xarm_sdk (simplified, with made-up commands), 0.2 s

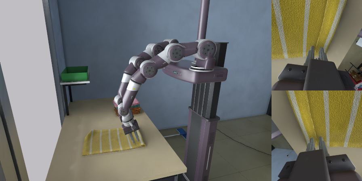R 408 -65 35, -32 -5 -95, 95 -7 -32, 18. L 419 104 33, -30 5 -95, -95 6 31, 19. Base. Camera 665 966 639, -26 -92 -30, -96 28 0
right.set_servo_cartesian([408.3, -64.9, 34.5, -161.6, 4.1, 86.9])
right.set_gripper_position(161)
left.set_servo_cartesian([418.6, 104.2, 32.9, 162.1, 1.6, -94.3])
left.set_gripper_position(170)
base.move(0.0, 0.0, 0.0)

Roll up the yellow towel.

right.set_servo_cartesian([418.5, -64.4, 37.6, -163.9, 4.7, 86.7])
right.set_gripper_position(251)
left.set_servo_cartesian([427.9, 101.5, 36.0, 164.6, 1.5, -94.7])
left.set_gripper_position(252)
base.move(0.0, -0.1, 0.0)
